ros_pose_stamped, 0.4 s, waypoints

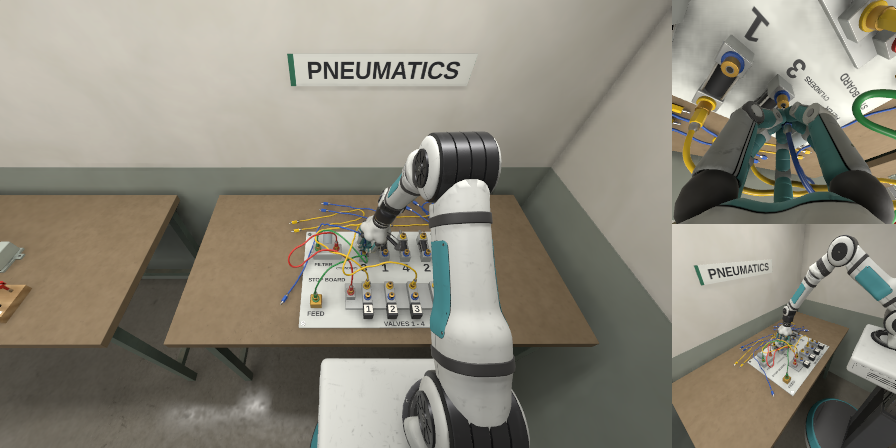R 609 76 100, 6 22 -97, 16 96 23, 8, tips 0 -7 143, 9 -2 145, 10 10 145, -10 10 144, -9 -2 145. Base. Camera 20 188 933, 64 0 -77, 0 -100 0
pose: {position: {x: 0.6085, y: 0.0763, z: 0.0996}, orientation: {x: 0.085, y: 0.990, z: 0.112, w: 0.019}}
gripper: {position: 0.0079}
thumb: {thumb_x: 0.0000, thumb_y: -0.0071, thumb_z: 0.1426}
index: {index_x: 0.0094, index_y: -0.0021, index_z: 0.1450}
middle: {middle_x: 0.0101, middle_y: 0.0102, middle_z: 0.1449}
ring: {ring_x: -0.0100, ring_y: 0.0103, ring_z: 0.1445}
little: {little_x: -0.0093, little_y: -0.0021, little_z: 0.1452}
base: {forward: 0.0000, left: 0.0000, turn_left: 0.000}

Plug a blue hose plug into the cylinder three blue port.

pose: {position: {x: 0.6081, y: 0.0762, z: 0.0890}, orientation: {x: 0.086, y: 0.990, z: 0.112, w: 0.019}}
gripper: {position: 0.0109}
thumb: {thumb_x: 0.0000, thumb_y: 0.0089, thumb_z: 0.1312}
index: {index_x: -0.0203, index_y: 0.0066, index_z: 0.1201}
middle: {middle_x: -0.0097, middle_y: -0.0133, middle_z: 0.1222}
ring: {ring_x: 0.0087, ring_y: -0.0121, ring_z: 0.1227}
little: {little_x: 0.0214, little_y: 0.0067, little_z: 0.1194}
